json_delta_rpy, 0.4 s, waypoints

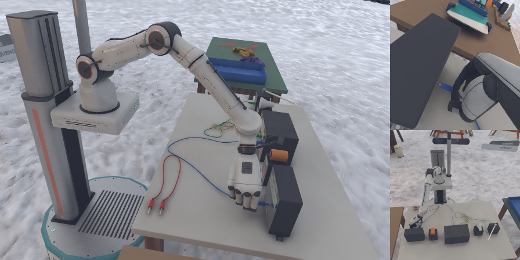R 749 -304 32, 20 8 -98, -9 -99 -10, 0, tips 24 56 153, 26 76 156, 9 61 101, -14 57 89, -30 56 80. Base. Camera 567 -986 716, -6 86 -51, 99 12 8

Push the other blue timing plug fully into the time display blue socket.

{"arm": {"position": {"x": 12.4, "y": 0.1, "z": 0.3}, "rotation": {"roll": 0.0, "pitch": 0.0, "yaw": 0.1}, "thumb": {"thumb_x": 5.9, "thumb_y": 28.3, "thumb_z": -18.1}, "index": {"index_x": 6.6, "index_y": -27.0, "index_z": -19.7}, "middle": {"middle_x": 0.1, "middle_y": 0.4, "middle_z": -7.4}, "ring": {"ring_x": 0.1, "ring_y": 1.2, "ring_z": -6.6}, "little": {"little_x": 0.1, "little_y": 1.6, "little_z": -5.4}}, "base": {"forward": 0.4, "left": -0.2, "turn_left": 0.0}}
